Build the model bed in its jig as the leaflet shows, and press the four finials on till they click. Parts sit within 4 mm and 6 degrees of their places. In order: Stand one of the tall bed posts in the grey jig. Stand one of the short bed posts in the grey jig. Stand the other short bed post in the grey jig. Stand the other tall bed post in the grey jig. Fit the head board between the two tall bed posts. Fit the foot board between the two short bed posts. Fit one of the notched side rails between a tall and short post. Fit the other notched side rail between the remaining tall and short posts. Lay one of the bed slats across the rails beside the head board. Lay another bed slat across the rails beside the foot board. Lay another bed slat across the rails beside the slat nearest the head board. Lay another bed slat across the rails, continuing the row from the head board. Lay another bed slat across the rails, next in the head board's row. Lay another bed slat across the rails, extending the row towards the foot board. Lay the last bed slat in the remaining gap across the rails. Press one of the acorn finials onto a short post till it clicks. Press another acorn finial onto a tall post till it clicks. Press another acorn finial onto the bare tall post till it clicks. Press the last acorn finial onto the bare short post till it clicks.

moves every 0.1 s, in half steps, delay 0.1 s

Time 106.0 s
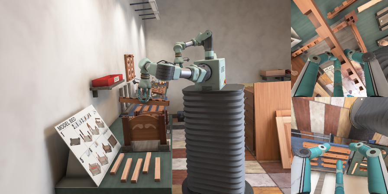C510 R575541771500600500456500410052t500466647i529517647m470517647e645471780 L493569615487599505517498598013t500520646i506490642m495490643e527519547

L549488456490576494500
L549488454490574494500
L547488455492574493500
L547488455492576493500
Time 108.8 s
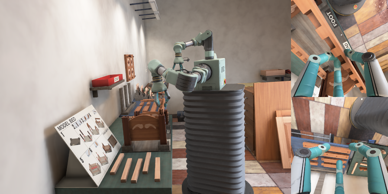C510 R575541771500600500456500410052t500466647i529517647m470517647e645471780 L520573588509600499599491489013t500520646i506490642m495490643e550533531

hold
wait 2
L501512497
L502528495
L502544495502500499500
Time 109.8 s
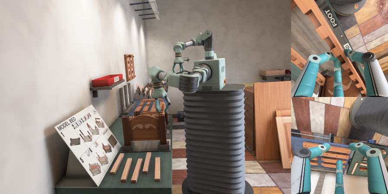C510 R575541771500600500456500410052t500466647i529517647m470517647e645471780 L520583587509600500599491489013t500520646i506490642m495490643e553534530

L503518501
L503518501
L503518501
L503512501
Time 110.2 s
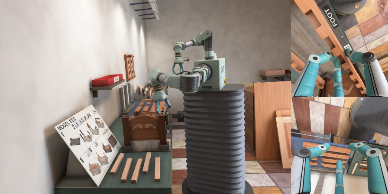C510 R575541771500600500456500410052t500466647i529517647m470517647e645471780 L520587587509600500599491489013t500520646i506490642m495490643e554534529

hold
hold
hold
L503514501
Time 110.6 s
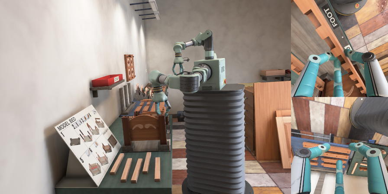C510 R575541771500600500456500410052t500466647i529517647m470517647e645471780 L520589588509600500599491489013t500520646i506490642m495490643e554534529

L503534501
L504550500
L504552498
L502552499
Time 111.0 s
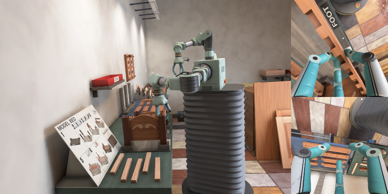C510 R575541771500600500456500410052t500466647i529517647m470517647e645471780 L520595588509600500599491489013t500520646i506490642m495490643e554535529

L502550499
L502540499
L502528499
L502516499
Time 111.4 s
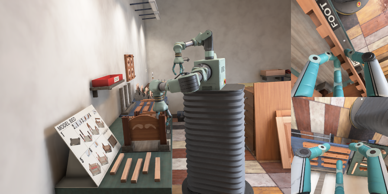C510 R575541771500600500456500410052t500466647i529517647m470517647e645471780 L520604587509600500599491489013t500520646i506490642m495490643e553535530

L502510499
L502506499
hold
hold
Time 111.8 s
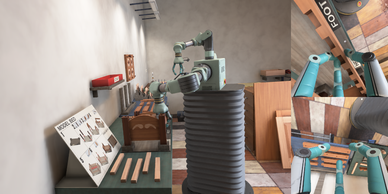C510 R575541771500600500456500410052t500466647i529517647m470517647e645471780 L520606587509600500599491489013t500520646i506490642m495490643e553535530

hold
L503496501501502502500t500484492i490510492m511510491
Lt500494498i496504498m504504498
Lt500501500i501500500m499500500
L502498499t500502500i502499500m498499500
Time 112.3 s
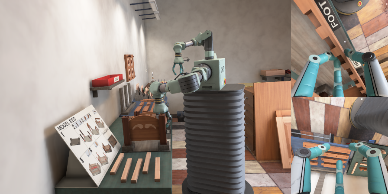C510 R575541771500600500456500410052t500466647i529517647m470517647e645471780 L520606588508600500599492489014t500521647i506490643m494490643e553535530

Lt500503500i503498500m497499500
Lt500503500i504498500m497498500
Lt500508499i513496502m486496502
Lt500506500i513497503m485497503
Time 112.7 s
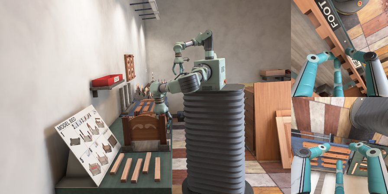C510 R575541771500600500456500410052t500466647i529517647m470517647e645471780 L520606587508600500599492488021t500525647i510488643m491488643e553535530

Lt500503500i512498503m487498503
L503494501i507499502m493499502
L503476501i504500501m496500501
L501450502t500502500i504499501m496499500
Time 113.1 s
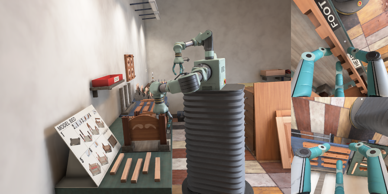C510 R575541771500600500456500410052t500466647i529517647m470517647e645471780 L520606587508600500599492488040t500529647i523485646m477486646e553535530

L491434522t500505500i506497501m494497500
L478434551500502500500
L463444587i504498500
L449450614499504503500
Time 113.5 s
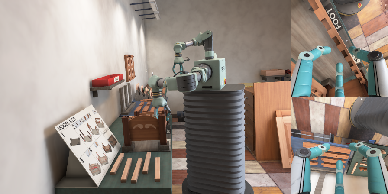C510 R576540771500600500455500410052t500466647i529517647m470517647e645471780 L517596593508600500599492488050t500534647i528483647m472483646e550534531

L443454629
L441456634500502504500e371458604
L442462636502502504500e380460615
L440468637502504504500
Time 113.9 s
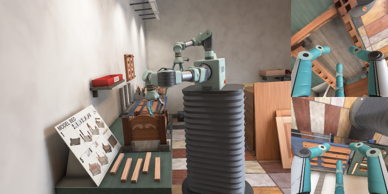C510 R575541771500600500456500410052t500466647i529517647m470517647e644471780 L507588615507600500599493486052t500534647i530483647m471483646e527528546

L441480638502504504500
L439494639
L439508639500502504500
L438520637500502504500
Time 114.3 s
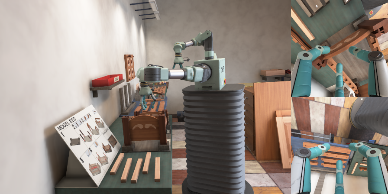C510 R575541771500600500456500410052t500466647i529517647m470517647e645471780 L496585640505600500599495485052t500534647i530483647m471483646e509523568

L439530635501504506500
L440538632
L444552626502504504500
L448570617502504504500
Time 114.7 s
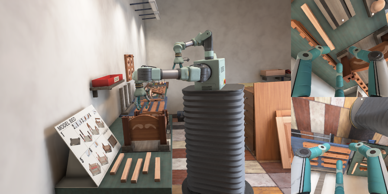C510 R575541771500600500456500410052t500466647i529517647m470517647e645471780 L485591664503600499598497483052t500534647i530483647m471483646e499524593

L458588592
L471598563501502506500
L484594535
L494580514502502504500
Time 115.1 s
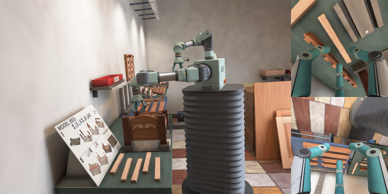C510 R575541771500600500456500410052t500466647i529517647m470517647e645471780 L478607680502600499598498481052t500534647i530483647m471483646e496533613

L496550502
L501524497501502502500
L501504497
hold
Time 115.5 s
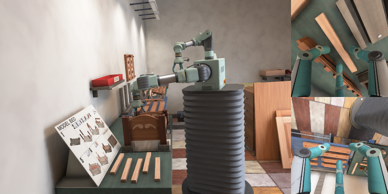C510 R576541771500600500456500410052t500466647i529517647m470517647e645471780 L477615682500600500598500480052t500534647i530483647m471483646e496539616

hold
L498510496
L497524495t500496500i497502500m503502500
L497534495t500488500i490506500m510506500
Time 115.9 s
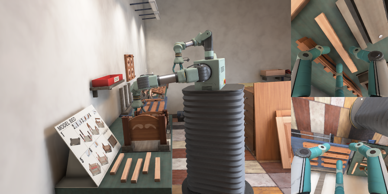C510 R576541771500600500456500410052t500466647i529517647m470517647e645471780 L477616682500600500598500480052t500534647i530483647m471483646e496540616

L500530496t500488500i490506500m510506500
L501518497t500489500i490506500m510506500
Lt500496499i496503499m504503499
Lt500494497i493504497m506504497
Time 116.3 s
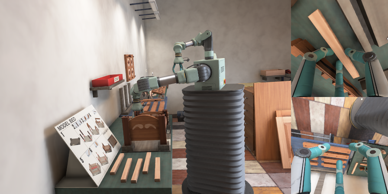C510 R575541771500600500456500410052t500466647i529517647m470517647e645471780 L476621681500600500598500480030t500523647i520488647m480488647e497543616

Lt500491496i491506495m509507495
hold
L501492497501498502500t500491496i493507496m508507496
L501468497501494502500t500490496m505506497
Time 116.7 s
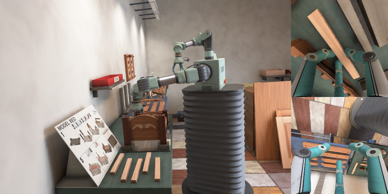C510 R575541771500600500456500410052t500466647i529517647m470517647e645471780 L476622681500600500598500480024t500522646i515489644m485489645e497543616

L503438496501486502500i495506497m506506497
L504404494500476500500
L508384485498468501500
L517372467496460502500e498432470
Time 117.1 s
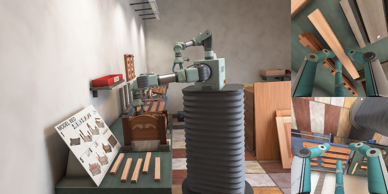C510 R575541771500600500456500410052t500466647i529517647m470517647e645471780 L477611681499600500599501490022t500522646i514489644m487489644e496538615

L528374444495454503500e503436447
L541390415496450502500e508444422
L550410393496452502500e516454401
L558434378496454502500t500491497m503506498
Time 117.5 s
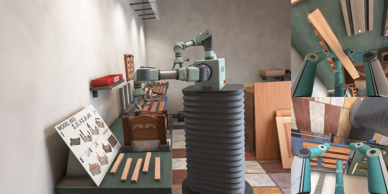C510 R576541771500600500456500410052t500466647i529517647m470517647e645471780 L482590670498600497598502517022t500522646i514489644m487489644e497526605

L561448372496458502500
L562458369496458502500
L562460369496460502500
L561462367496458502500
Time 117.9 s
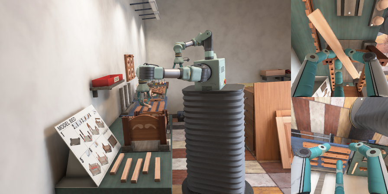C510 R575541771500600500456500410052t500466647i529517647m470517647e645471780 L492581648497600495590505543022t500523647i513489644m487489644e502521584

L559464366496458502500
L550470362497458504500
L539480358496458504500
L524492354496456504500
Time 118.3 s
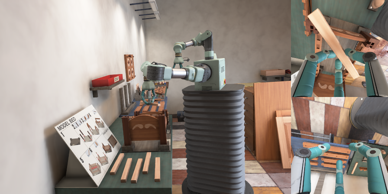C510 R575541771500600500456500410052t500466647i529517647m470517647e645471780 L501575624496600493576507564022t500523647i513489644m487489644e514520561

L510504352496456504500t500490496i497506498m502507498
L494516353497456504500
L482524355496458504500i496505498m504505497
L475530359496460504500
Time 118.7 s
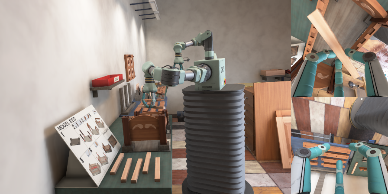C510 R575541771500600500455500410052t500466647i529517647m470517647e645471780 L502576598496599491556510582022t500523647i513489644m487490644e532526542

L470534359496460506500
L469534359496460506500
L468534364497460508500
L474542379496462506500e554522478
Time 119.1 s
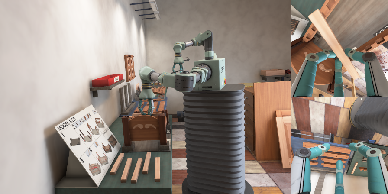C510 R575541771500600500456500410052t500466647i529517647m470517647e645471780 L497583572496599488534512593021t500523647i513489644m488489644e548533532

L478550402496464506500e538522486
L487556437496472506500e521522494
L494554470498480505500e510514497
L500538491
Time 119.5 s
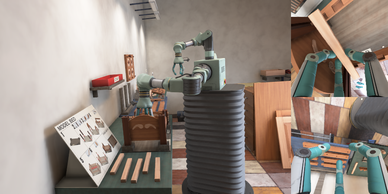C510 R575540771500600500456500410052t500466647i529517647m470517647e645471780 L493592556495599486513515598021t500523647i513489644m488489644e556537529

hold
Lm502506498
hold
hold
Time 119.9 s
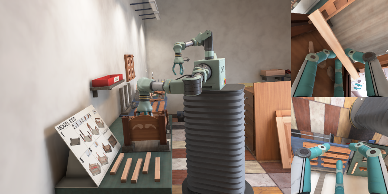C510 R575541771500600500456500410052t500466647i529517647m470517647e645471780 L493596556495599486511515598021t500523647i513489644m488489644e557538528

hold
hold
L502496504
hold
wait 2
